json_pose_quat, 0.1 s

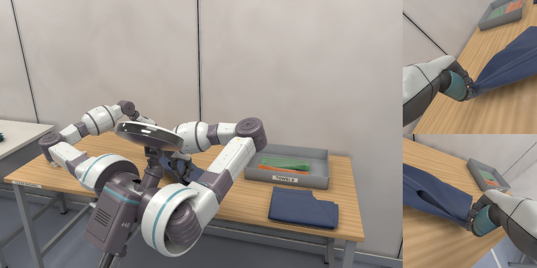R 523 200 902, 0 -1 -100, 94 -34 0, 0, tips 22 50 152, 30 70 154, 6 68 153. L 663 597 940, 1 -1 -100, -94 35 -1, 0, tips 23 -46 154, 31 -67 156, 6 -65 155. Base. Camera -570 -907 1799, 69 61 -40, 66 -75 -2
{"right": {"position": [0.523, 0.200, 0.902], "rotation": [0.002, 0.820, 0.573, -0.003], "gripper": 0.000, "thumb": [0.022, 0.050, 0.152], "index": [0.030, 0.070, 0.154], "middle": [0.006, 0.068, 0.153]}, "left": {"position": [0.663, 0.597, 0.940], "rotation": [0.002, -0.569, 0.822, -0.005], "gripper": 0.000, "thumb": [0.023, -0.046, 0.154], "index": [0.031, -0.067, 0.156], "middle": [0.006, -0.065, 0.155]}, "base": [0.000, 0.000, 0.000]}

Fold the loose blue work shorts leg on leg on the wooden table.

{"right": {"position": [0.513, 0.204, 0.892], "thumb": [0.023, 0.062, 0.148], "index": [0.029, 0.059, 0.150], "middle": [0.006, 0.067, 0.153]}, "left": {"position": [0.651, 0.602, 0.928], "rotation": [0.001, -0.569, 0.823, -0.004], "thumb": [0.023, -0.067, 0.147], "index": [0.029, -0.052, 0.150], "middle": [0.006, -0.060, 0.152]}}
